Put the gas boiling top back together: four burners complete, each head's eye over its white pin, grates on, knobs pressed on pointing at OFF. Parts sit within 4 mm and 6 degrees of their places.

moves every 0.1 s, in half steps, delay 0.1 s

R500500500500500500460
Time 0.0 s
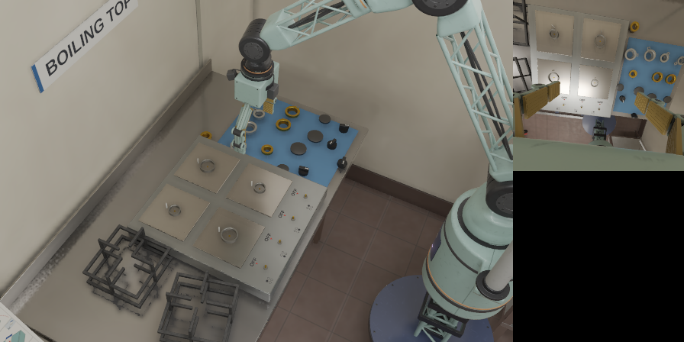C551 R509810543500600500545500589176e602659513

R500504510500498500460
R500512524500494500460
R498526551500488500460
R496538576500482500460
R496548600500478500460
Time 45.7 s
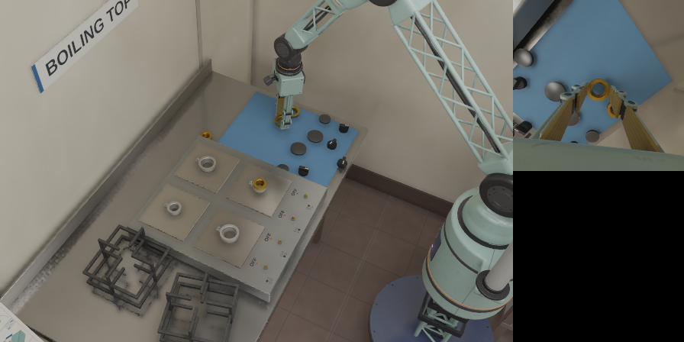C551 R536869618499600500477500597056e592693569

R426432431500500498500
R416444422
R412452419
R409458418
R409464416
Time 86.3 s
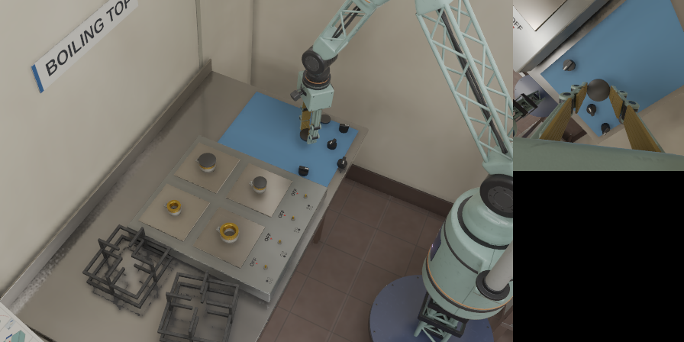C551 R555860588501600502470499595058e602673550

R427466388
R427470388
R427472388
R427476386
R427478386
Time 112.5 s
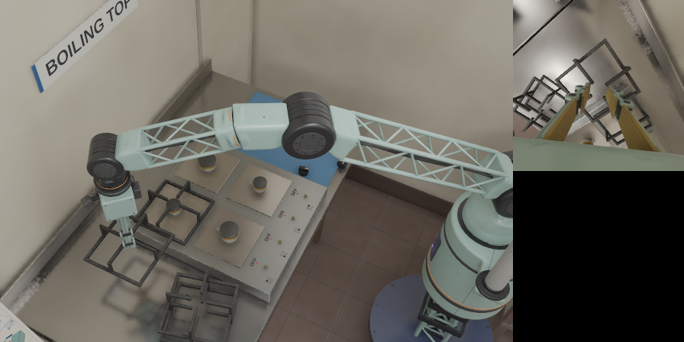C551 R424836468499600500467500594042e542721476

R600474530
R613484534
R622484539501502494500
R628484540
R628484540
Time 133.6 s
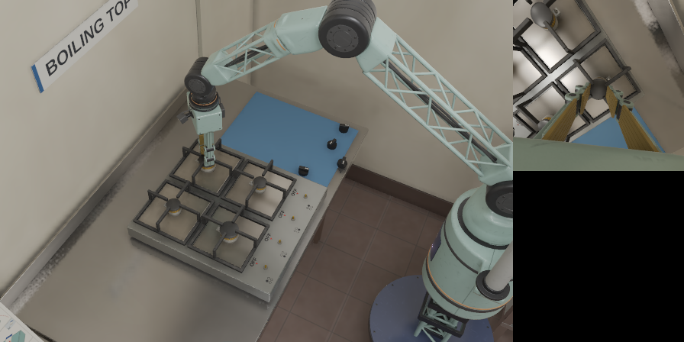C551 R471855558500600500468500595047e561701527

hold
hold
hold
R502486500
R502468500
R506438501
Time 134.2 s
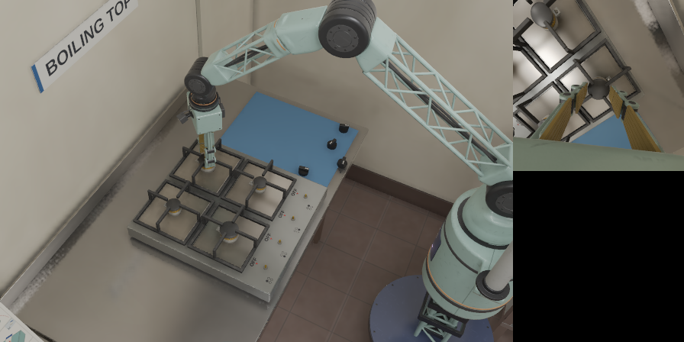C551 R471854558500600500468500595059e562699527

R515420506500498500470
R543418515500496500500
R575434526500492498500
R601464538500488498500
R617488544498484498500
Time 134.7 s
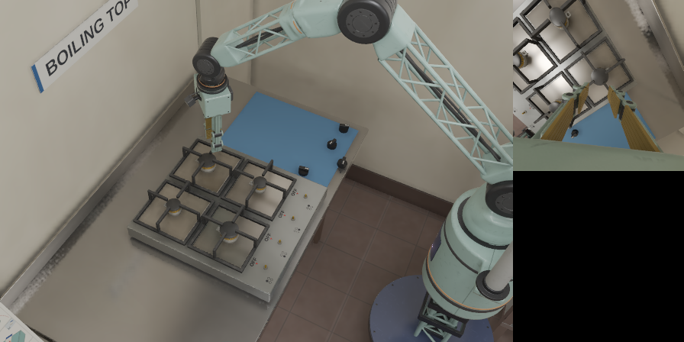C551 R482836561499600501464499593037e576684527

R625502546498484498500
R625508546499484496500
R627508544501484496500
R627510544501484496500
R627508546499484496500
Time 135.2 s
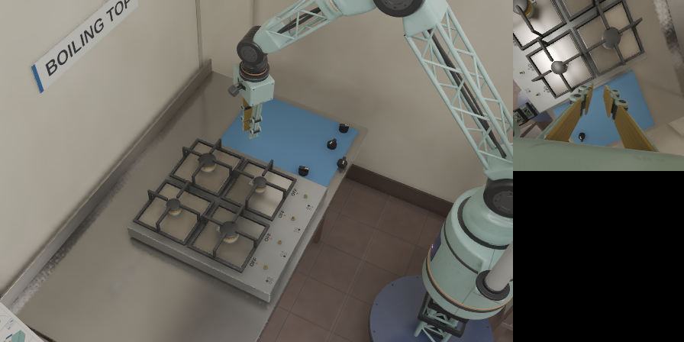C551 R513837573498600500451499587029e594671534

R625510546499484496500
R625510546501484494500
R625508544501484496500
R625510544501484496500
R627512546501484496500
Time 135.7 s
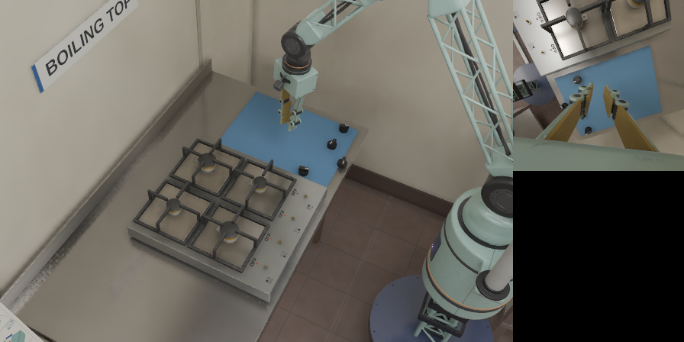C551 R545839584498600500439499579029e610663541

R623520545501484494500
R621530545501484494500
R612552540501486496500
R597574537501488496500
R569594525501492496500
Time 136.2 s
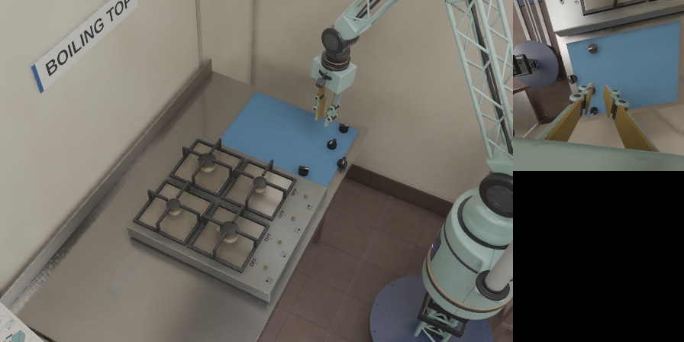C551 R576847595498600499429499570028e621663553

R541602516
R519586505501498496500
R505562503
R500532500
hold
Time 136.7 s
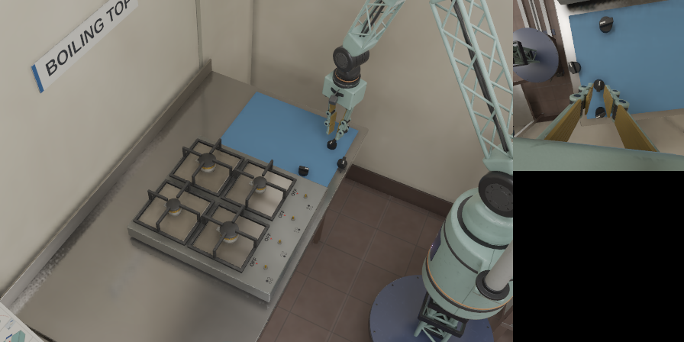C551 R584868598500600499427501568029e614674565

hold
R500500502
hold
hold
R498518500
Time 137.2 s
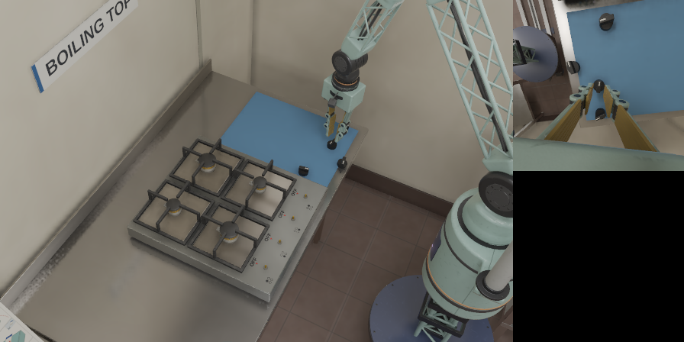C551 R584869598500600500427500568028e613675566

R498536502
R498548502
R500544500500500500472
R498526500502500502500
R500512500
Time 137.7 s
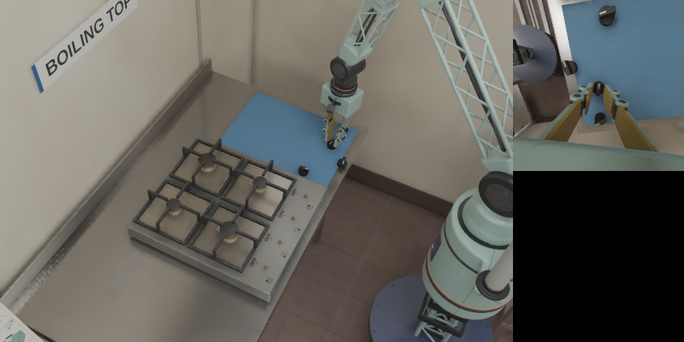C551 R583878598500600499427501568028e608682571

hold
hold
hold
R500498500
R500484498
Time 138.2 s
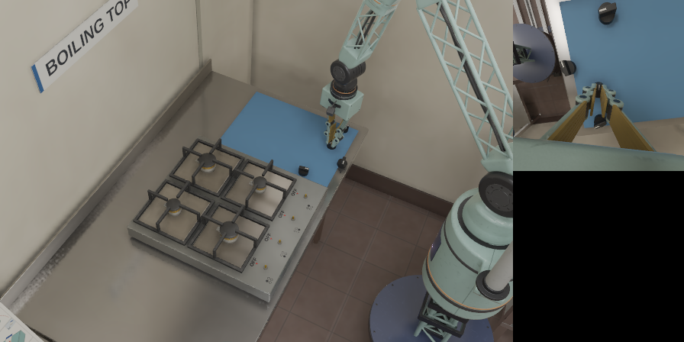C551 R583878598500600500427500568011e608681571

R499466494500502500500
R492444479500512500500
R481430459500522500500
R470428430498536498500
R461434411498546498500
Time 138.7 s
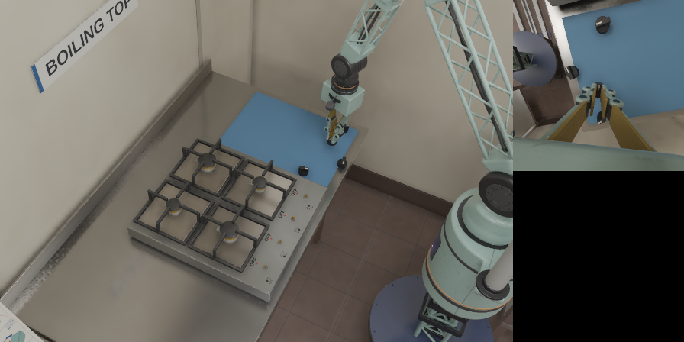C551 R581866592499600501435499576011e612670558

R455448398498554498500
R454456390496556501500
R453466386496558501500
R453472384494560501500
R451474384496560501500
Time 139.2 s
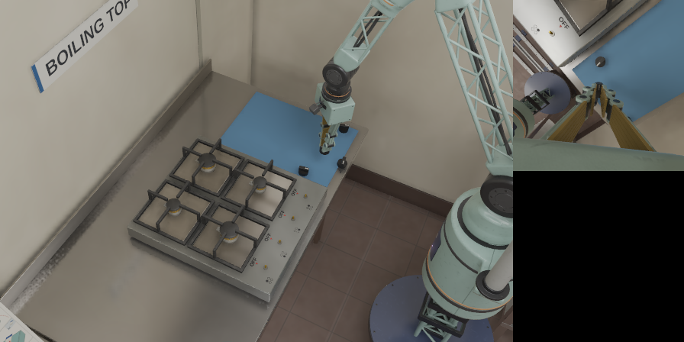C551 R570854566501600502478498598011e609661534

R451474386494560503500
R451476384494560503500
R453480388494558503500
R458490402494550501500
R467502420494540501500
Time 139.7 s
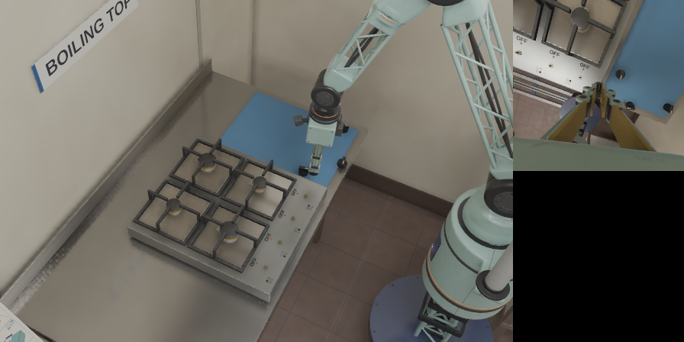C551 R557847537500600503530498595011e606657515

R478524451494526501500
R490542475494514501500
R495548493
R498540498
R500524500500500502500
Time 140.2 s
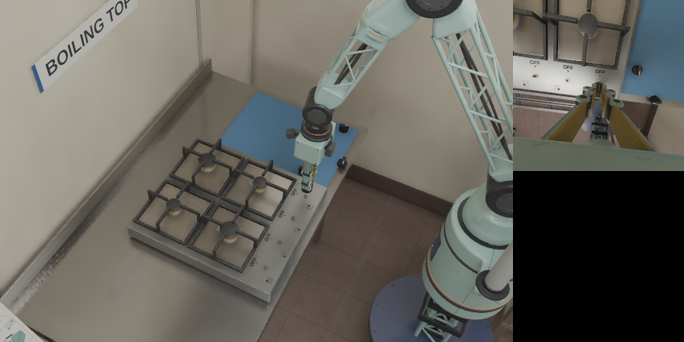C551 R554855528501600500545500589011e597663514

hold
R502502500
hold
hold
hold
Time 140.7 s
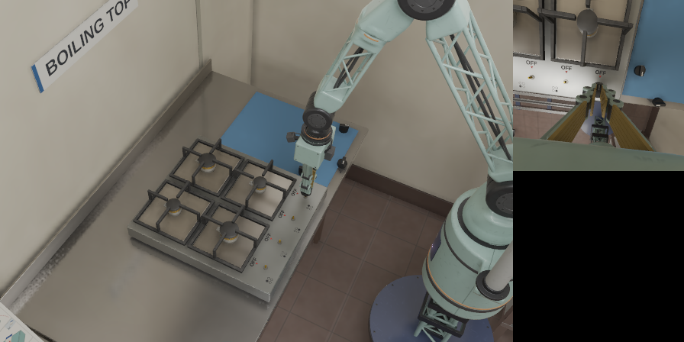C551 R554857528500600500545500589011e596663514

R500510500
R502518500
R502522502
R502518502
R500514500
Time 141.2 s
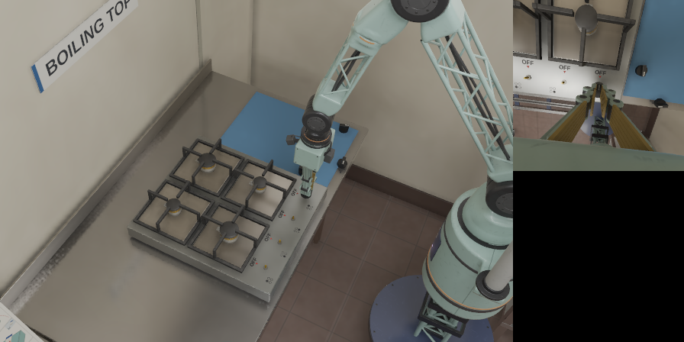C551 R554861528500600500545500589011e593666516

R500512500
R500506500
hold
hold
R500504500
R500510500
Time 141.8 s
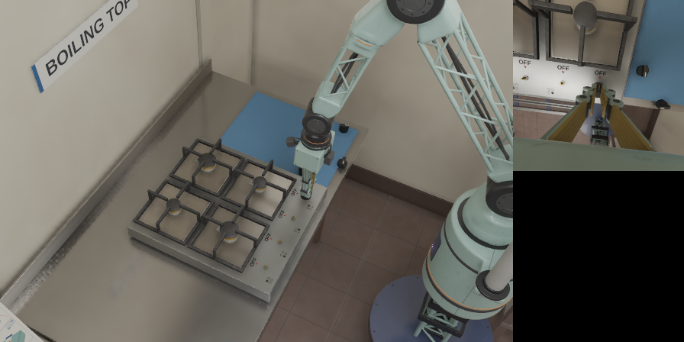C551 R554862528500600500545500589011e592667516

R500512500
R500512500
R500516500
R500520500
R500526500
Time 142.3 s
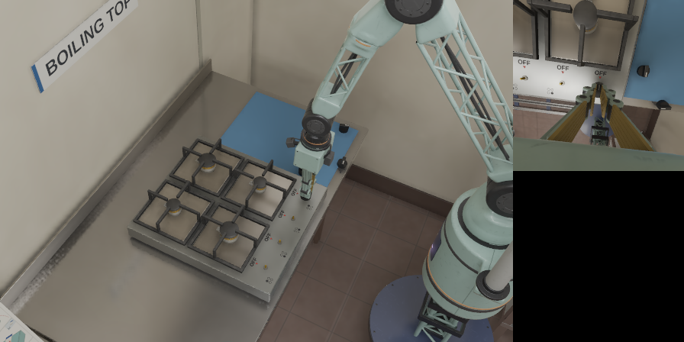C551 R554863528500600500545500589010e591667516

R500530500
hold
R500528500
R500516500
R500502500
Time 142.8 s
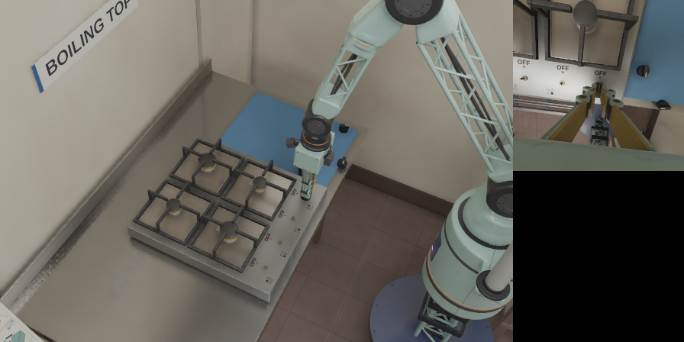C551 R554863528500600500545500589010e591667516

R500500500
R500498500
hold
hold
R500498500498500500513
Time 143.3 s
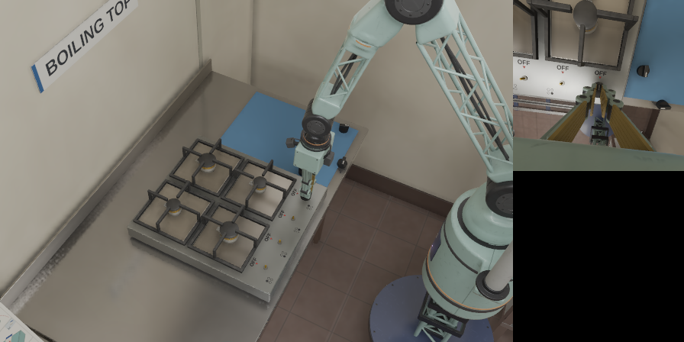C551 R554863528500600500545500589011e591667516

hold
hold
hold
hold
hold
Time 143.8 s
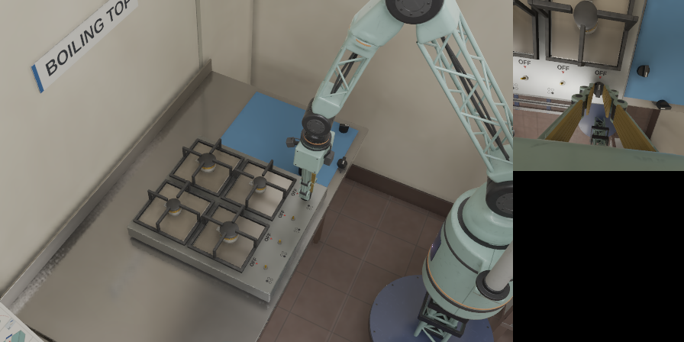C551 R554863528500600500545500589024e592667516

R500492500
R500476500
R501448504
R500422510500498500500
R501414532500496500505
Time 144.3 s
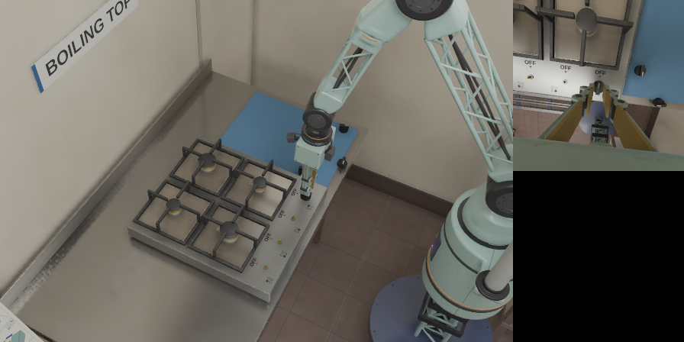C551 R554853529500600500545500589024e600661514

R502426562500492500500
R501456595500490498500
R503488619500488498500
R504526623502488498500
R505560617502488500500
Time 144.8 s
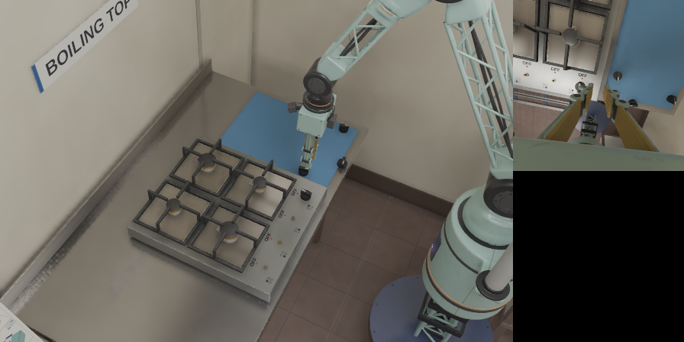C551 R555844552500600498537502593029e609659525

R504586588504492499500
R503602558504494499500
R503594528
R500572514
R503542504
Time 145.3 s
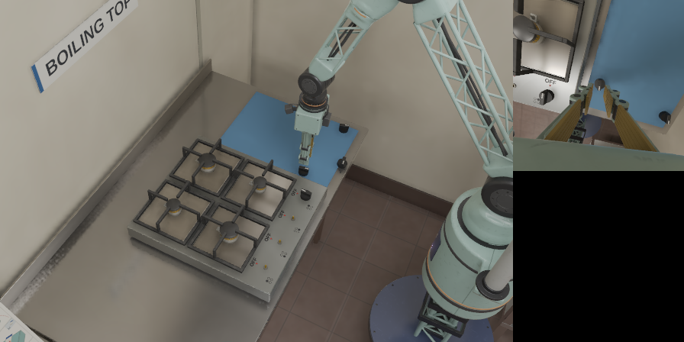C551 R555866566501600498532502595029e595673542

R502520500504500501500
hold
hold
hold
hold
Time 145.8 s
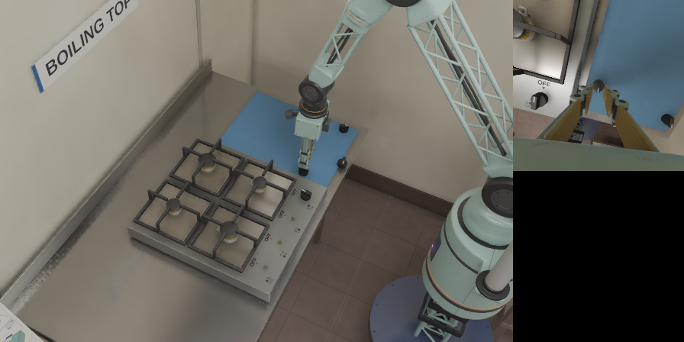C551 R555868566500600500532500595029e594675542

R500520502500502500500
R500540502
R498552502
R500546500500500500471
R500528500
hold
